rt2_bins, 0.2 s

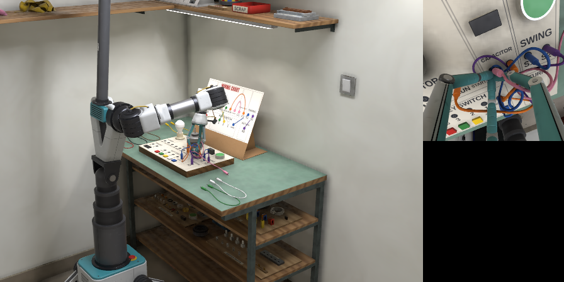R 499 -44 878, -25 -10 -96, -75 -61 26, 0, tips 0 -7 200, 2 4 199, -8 0 200. Base. Camera -1109 -2290 1935, 57 75 -34, 79 -61 0

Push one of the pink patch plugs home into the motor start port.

0 128 128 128 128 128 128 255 128 130 128 127 127 129 130 127 128 128 128 128
